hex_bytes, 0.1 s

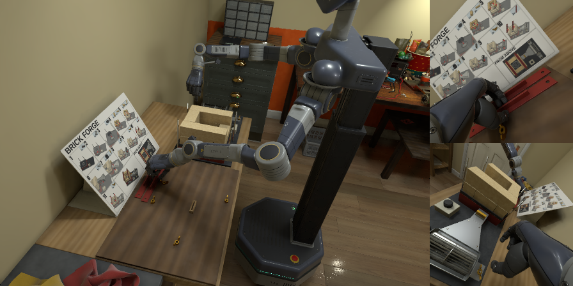R -36 701 1355, 6 100 -1, -20 0 -98, 29, tips 15 17 124, 15 77 126, 6 44 74, -10 41 66, -21 39 60. L -171 802 843, -20 98 4, 96 21 -20, 13, tips 15 -33 124, 24 -60 125, 6 -60 125, -10 -40 66, -21 -39 60. Base. Camera 832, 5 59 80, 100 -8 0

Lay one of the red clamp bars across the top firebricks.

800800800800800800B4D800800800800800800800800800800800800800800800800800800800800800F0B8007F380080080D80080080D800800800800800800800800800800
